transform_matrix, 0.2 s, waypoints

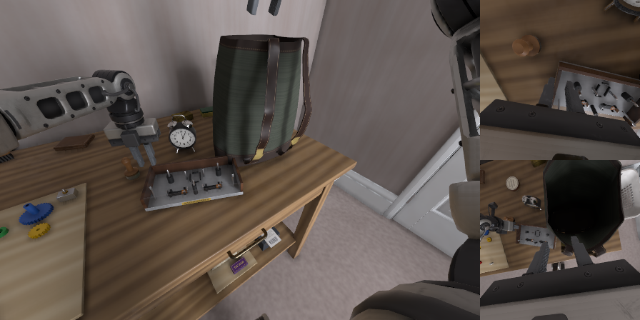R 504 -256 1207, 37 6 -93, 16 -99 0, 44. L 585 56 865, -1 0 -100, -19 -98 0, 22. Base. Head -24 38. Camera 119 -35 1175, 72 -32 -62, -41 -91 0
right matrix: 0.914 0.158 0.374 0.504 0.147 -0.987 0.060 -0.256 0.379 0.000 -0.926 1.207; gripper: 0.044
left matrix: 0.982 -0.188 -0.009 0.585 -0.188 -0.982 0.001 0.056 -0.009 0.001 -1.000 0.865; gripper: 0.022
base: 0.000 0.000 0.000
head: -0.417 0.664

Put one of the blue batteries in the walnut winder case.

right matrix: 0.914 0.160 0.373 0.478 0.148 -0.987 0.060 -0.259 0.377 0.000 -0.926 1.219
left matrix: 0.986 -0.168 -0.010 0.564 -0.168 -0.986 0.001 0.047 -0.010 0.001 -1.000 0.889; gripper: 0.024
